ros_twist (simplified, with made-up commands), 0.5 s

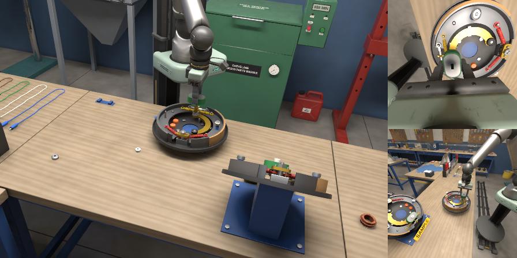R 451 -238 937, 0 0 -100, 62 -79 0, 41. Base. Camera 1275 -892 1507, -65 51 -56, 58 81 7

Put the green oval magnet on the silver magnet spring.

twist: {linear: {x: 0.001, y: 0.002, z: -0.017}, angular: {x: 0.00, y: 0.00, z: 0.00}}
gripper: {position: 0.031}
cmd_vel: {linear: {x: 0.000, y: 0.000}, angular: {z: 0.000}}
